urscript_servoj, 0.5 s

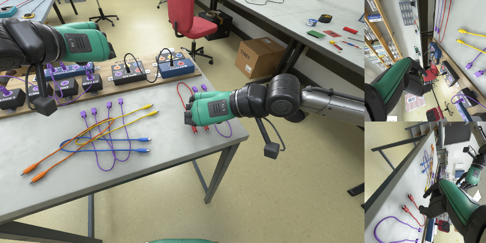R joints 80 61 -80 127 78 -35 -54, 463 -40 54, 62 21 -76, -27 96 4, 13, tips 15 27 124, 15 67 125, 7 43 74, -10 41 66, -21 40 60. L joints 90 76 -74 128 52 -45 -23, 564 216 180, 78 29 -56, -34 94 2, 13, tips 15 -27 125, 15 -67 126, 6 -43 74, -10 -41 66, -22 -39 60. Torso joints 198. Base. Head 0 40. Camera 162 0 400, 64 0 -77, 0 -100 0
servoj([1.3955, 1.0686, -1.4030, 2.2203, 1.3669, -0.6072, -0.9464]) # right
rq_move(221) # right
set_thumb([0.015, 0.027, 0.124]) # right
set_index([0.015, 0.067, 0.125]) # right
set_middle([0.007, 0.043, 0.074]) # right
set_ring([-0.010, 0.041, 0.066]) # right
set_little([-0.021, 0.040, 0.060]) # right
servoj([1.5760, 1.3258, -1.2857, 2.2351, 0.9141, -0.7770, -0.4091]) # left
rq_move(221) # left
set_thumb([0.015, -0.027, 0.125]) # left
set_index([0.015, -0.067, 0.126]) # left
set_middle([0.006, -0.043, 0.074]) # left
set_ring([-0.010, -0.041, 0.066]) # left
set_little([-0.022, -0.039, 0.060]) # left
set_torso([0.198])
set_base([0.000, 0.000, 0.0000])
set_head([0.0006, 0.6967])

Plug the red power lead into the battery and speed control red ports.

servoj([1.3742, 1.0738, -1.4140, 2.2200, 1.3446, -0.5893, -0.9512]) # right
rq_move(227) # right
set_thumb([0.015, 0.029, 0.124]) # right
set_index([0.015, 0.065, 0.125]) # right
set_little([-0.021, 0.040, 0.059]) # right
servoj([1.5753, 1.3285, -1.2858, 2.2351, 0.9164, -0.7731, -0.4112]) # left
rq_move(220) # left
set_index([0.015, -0.067, 0.125]) # left
set_base([0.000, 0.000, -0.0002])
set_head([0.0031, 0.6955])
